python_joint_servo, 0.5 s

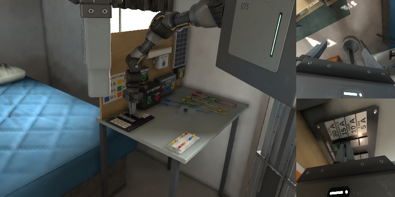R joints 54 71 -113 67 -32 8 57, 314 -669 838, 0 0 -100, -60 80 0, 6. L joints 137 23 -134 84 -74 44 141, 565 290 1371, 0 0 -100, 0 -100 0, 110. Torso joints 927. Base. Camera 581 582 1453, -25 -89 -38, -97 25 5
right.servo_j([0.941, 1.236, -1.967, 1.177, -0.565, 0.137, 0.996])
right.gripper.move(0.006)
left.servo_j([2.390, 0.401, -2.330, 1.470, -1.296, 0.769, 2.455])
left.gripper.move(0.110)
torso.move(0.927)
base.move(0.000, 0.000, 0.000)

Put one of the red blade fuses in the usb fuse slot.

right.servo_j([0.976, 1.278, -1.958, 1.245, -0.603, 0.106, 0.992])
right.gripper.move(0.016)
left.servo_j([2.390, 0.404, -2.328, 1.475, -1.295, 0.767, 2.458])
